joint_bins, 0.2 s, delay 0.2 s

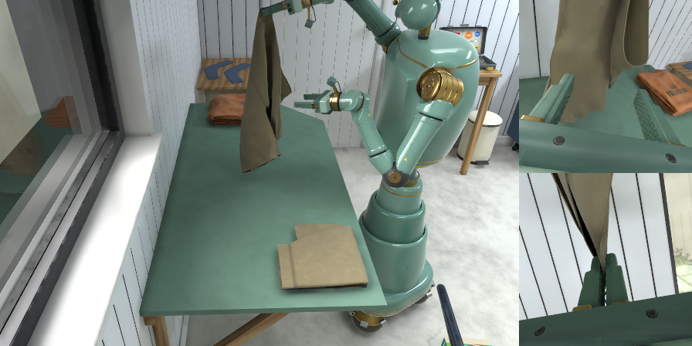R joints 140 8 -106 78 -135 79 56, 606 -4 689, 95 1 -30, -1 100 0, 4. L joints 21 13 -30 137 32 -77 36, 467 42 379, 83 -52 -19, -53 -85 0, 71. Torso joints 415. Base. Camera 680 1527 1039, -3 -83 -55, -100 3 0

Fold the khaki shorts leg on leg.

128 127 128 127 128 128 128 14 134 103 122 125 115 95 138 157 128 128 128 128
